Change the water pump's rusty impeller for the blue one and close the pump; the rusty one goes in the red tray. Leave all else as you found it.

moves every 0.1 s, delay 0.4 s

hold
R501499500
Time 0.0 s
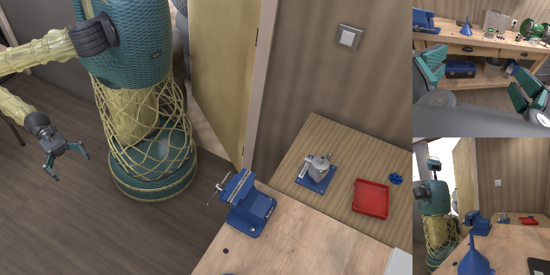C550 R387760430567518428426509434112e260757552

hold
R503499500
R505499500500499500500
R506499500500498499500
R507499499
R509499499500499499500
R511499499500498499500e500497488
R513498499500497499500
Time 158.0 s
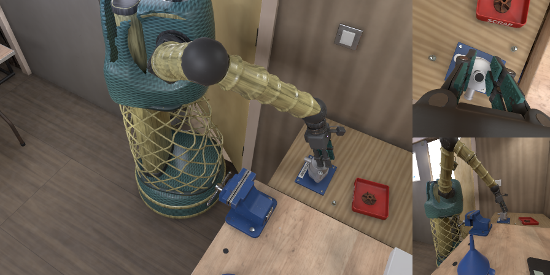C550 R611771447536592482454500411028e501642426

R506486481503498507500e494509491
R508498472503498508500e500517487
R511510464503498509500e508524484
R512520459504497510500e515530483
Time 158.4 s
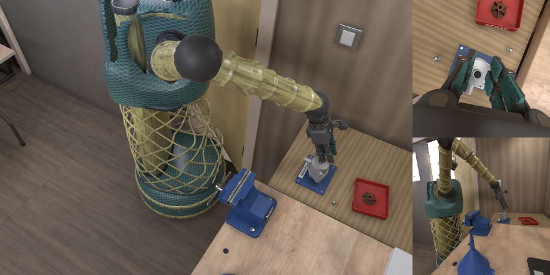C550 R611761446534592483455500411028e495641426

R512530460504497511500e521532485
R510536464504497510500
R507542473504497510500
R505543482504497510500
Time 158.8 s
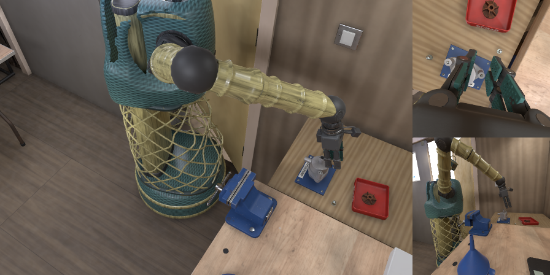C550 R615763431520597490458499409028e498651419

R503536491503497508500
R501526497502498505500
R499512500
R499503501500500500500
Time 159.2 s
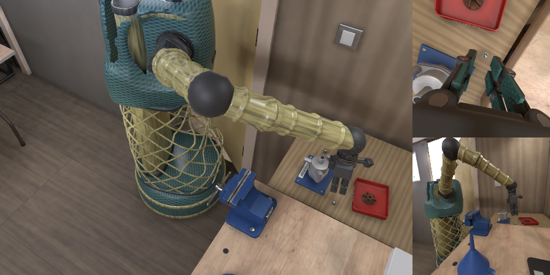C550 R618778419507600497462500407028e510664415

hold
hold
R500507501
R499514501
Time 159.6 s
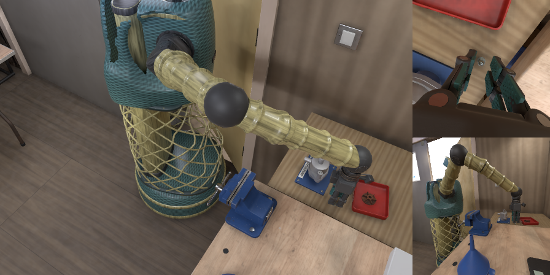C550 R618788417500600500465500406028e515668415

R499515501
R500511500
R500506501
hold
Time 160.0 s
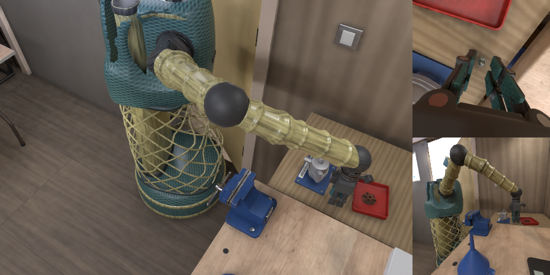C550 R618790417500600500465500406028e516669415

hold
hold
R500499500500500500472
hold
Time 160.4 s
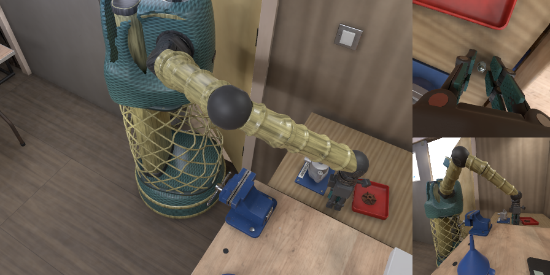C550 R618794417500600500465500406028e517670415

hold
hold
hold
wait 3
R500498501
